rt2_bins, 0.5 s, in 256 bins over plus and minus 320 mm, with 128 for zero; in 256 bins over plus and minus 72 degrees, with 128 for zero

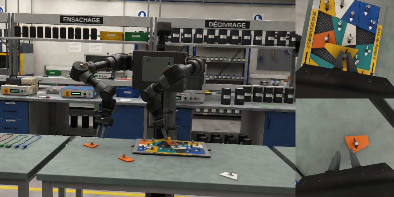R 437 -279 69, 31 -13 -94, -30 -95 4, 28. L 323 115 76, -6 40 -92, 98 17 1, 12. Base. Camera 2239 487 581, -96 -25 -14, -26 97 4

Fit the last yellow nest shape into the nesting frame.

0 130 111 124 130 121 108 189 111 121 120 128 127 152 255 128 128 128
